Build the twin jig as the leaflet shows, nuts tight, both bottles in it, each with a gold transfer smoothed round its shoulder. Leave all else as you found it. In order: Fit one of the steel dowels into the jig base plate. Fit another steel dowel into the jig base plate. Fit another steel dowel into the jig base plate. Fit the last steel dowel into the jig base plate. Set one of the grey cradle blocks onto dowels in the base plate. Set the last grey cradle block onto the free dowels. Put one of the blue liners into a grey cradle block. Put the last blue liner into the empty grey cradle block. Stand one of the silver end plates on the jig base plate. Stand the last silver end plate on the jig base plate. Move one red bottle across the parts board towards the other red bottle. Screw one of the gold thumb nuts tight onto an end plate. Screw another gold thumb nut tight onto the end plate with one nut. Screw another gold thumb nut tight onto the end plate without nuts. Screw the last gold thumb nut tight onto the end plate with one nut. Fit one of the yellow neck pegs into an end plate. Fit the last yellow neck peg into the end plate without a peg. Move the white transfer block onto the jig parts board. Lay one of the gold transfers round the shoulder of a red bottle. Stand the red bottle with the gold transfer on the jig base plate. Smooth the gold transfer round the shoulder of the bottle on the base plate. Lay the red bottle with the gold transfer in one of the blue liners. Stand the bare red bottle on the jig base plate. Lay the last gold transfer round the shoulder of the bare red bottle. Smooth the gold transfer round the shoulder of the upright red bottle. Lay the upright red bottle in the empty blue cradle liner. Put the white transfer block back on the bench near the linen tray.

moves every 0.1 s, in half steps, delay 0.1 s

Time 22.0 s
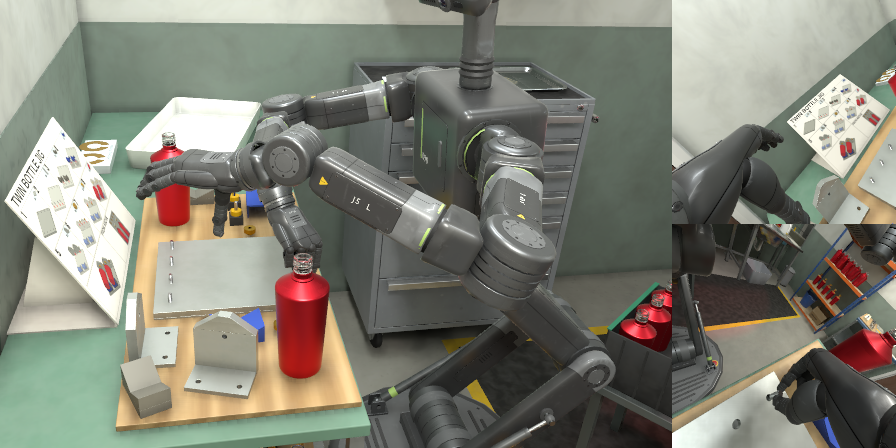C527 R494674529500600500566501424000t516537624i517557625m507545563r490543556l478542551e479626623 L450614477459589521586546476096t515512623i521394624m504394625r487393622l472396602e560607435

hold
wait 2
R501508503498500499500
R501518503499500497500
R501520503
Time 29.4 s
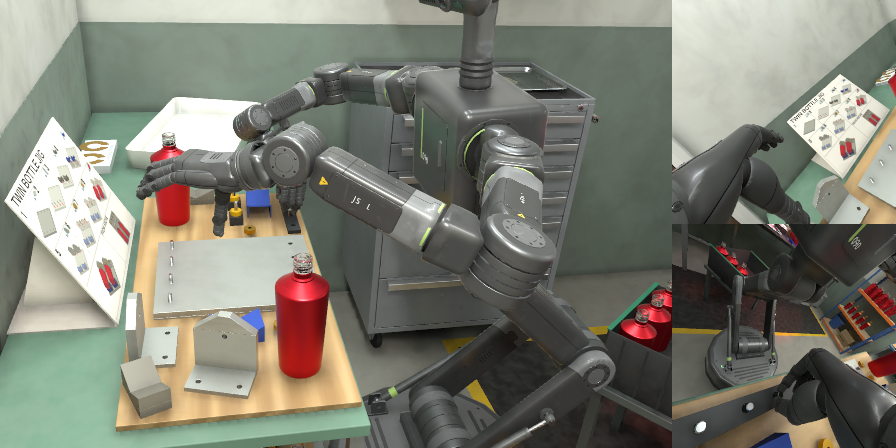C527 R483681615500600500583500444000t515536624i516556626m507544572r490541564l479539558e506623685 L450614477459589521586546476096t515512623i521394624m504394625r487393622l472396602e560607434

Rt502516495i503484494m500500497r500500497l501500497
Rm500500497r500500497
Rt502515495m500500497l500500498
Rm500500497r500500497l500500498
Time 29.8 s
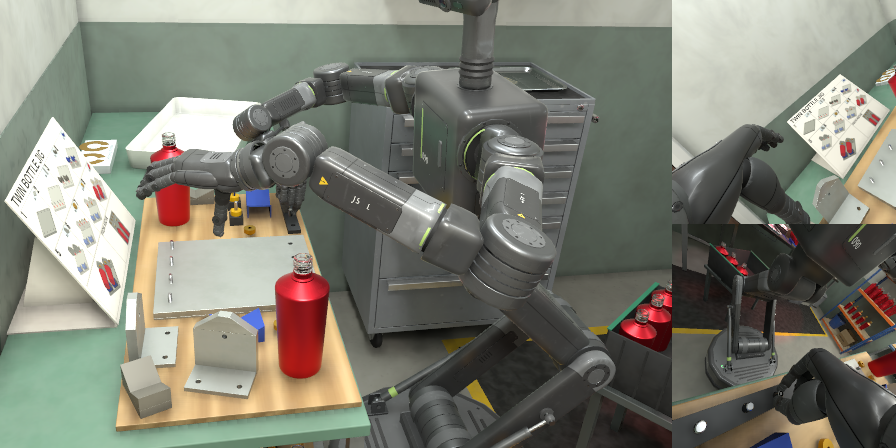C527 R483681615500600500583500444000t515537624i517556626m507544569r490540561l479539555e506623685 L450614477459589521586546476096t515512623i521394624m504394625r487393622l472396602e560607434

hold
R500496500m500500497r500501497l500501498
R500478500
R502460494500502500500m500500497e496482501
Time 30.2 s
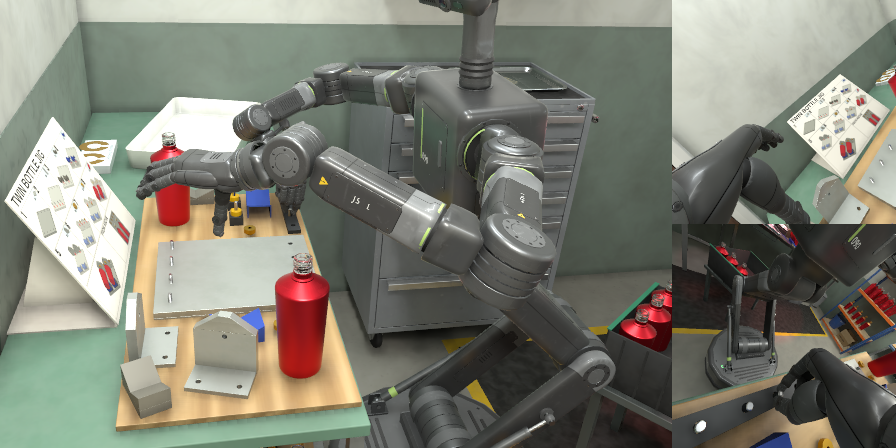C527 R483679614500600500583500444000t515537624i517556626m507544565r491541557l479540552e506623685 L450614477459589521586546476096t515512623i521394624m504394625r487393622l472396602e560607434

R507456464500512500500m500501498r499501499l500501499e488482493
R510462431500522500500
R513468407500530500500
R512472396500534500500r500501499l500501499
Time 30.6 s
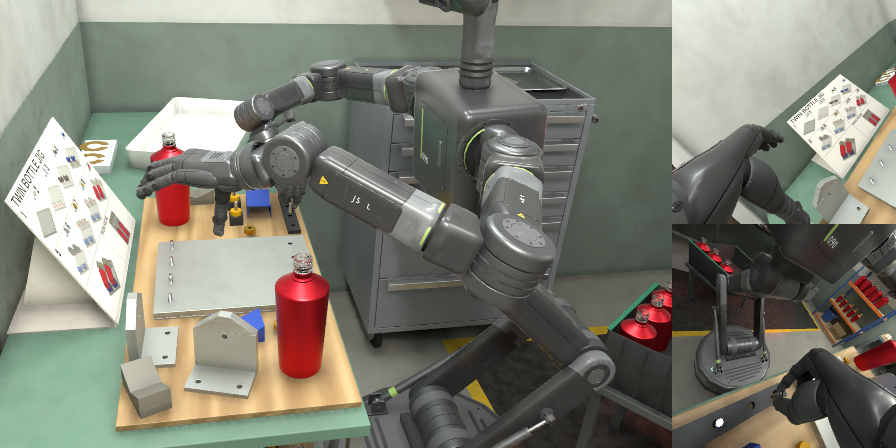C527 R484671602500600501574500433000t515537624i517556626m507545563r490542557l478541551e502621681 L450614477459589521586546476096t515512623i521394624m504394625r487393622l472396602e560607434

R514476392500534500500
R514478392500534500500e458496453
R514488392497536501500
R514498390497536501500
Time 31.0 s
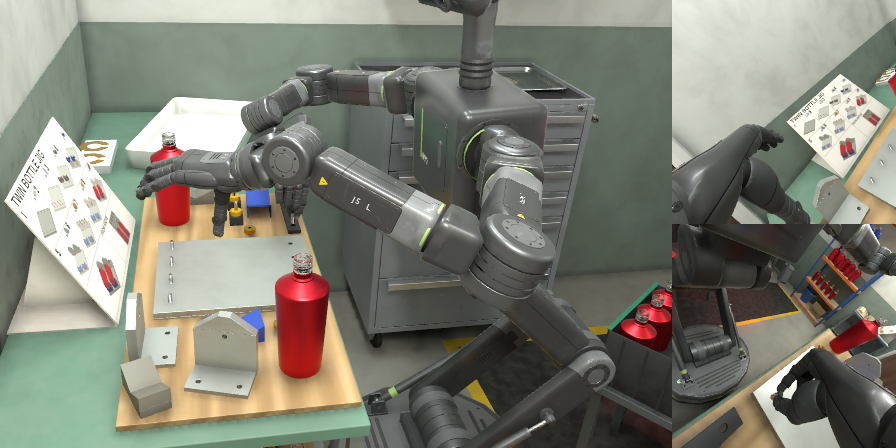C527 R486667579500600501555501416000t515537624i517556626m507545563r490543556l478542550e493621671 L450614477459589521586546476096t515512623i521394624m504394625r487393622l472396602e560607434

R514510390497536501500
R514516392499536502500
R515518395500534500500e463506421
R513516405498532499500e469502421
